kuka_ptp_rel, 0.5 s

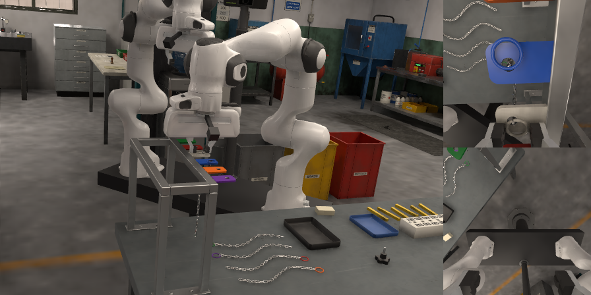R joints 45 2 7 78 0 99 51, 405 67 472, 0 0 -100, 0 -100 0, 80. L joints -5 8 12 99 -2 74 54, 659 291 292, 1 0 -100, 72 -70 0, 27. Camera 1718 864 667, -86 -42 -29, -46 88 9

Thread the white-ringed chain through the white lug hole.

R: PTP_REL {A1 0.01, A2 -0.06, A3 0.01, A4 0.06, A5 0.00, A6 -0.01, A7 0.02}
L: PTP_REL {A1 0.05, A2 -0.46, A3 -0.02, A4 -1.52, A5 0.10, A6 1.95, A7 -0.05}
L: GRIP(32.5)
